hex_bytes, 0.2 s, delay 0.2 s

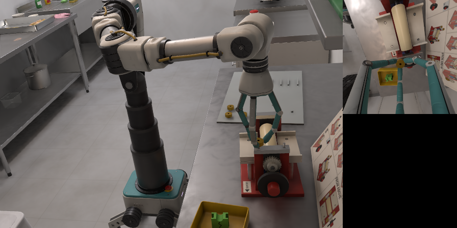R 156 547 843, 0 100 0, 61 0 -79, 21, tips 0 -16 199, 16 9 199, -15 9 199. Base. Camera 727, -6 46 89, 99 13 0

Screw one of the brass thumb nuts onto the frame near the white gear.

8077FF7FE804800CACF7180D7FE80C7F47FE8017FF80980C800800800
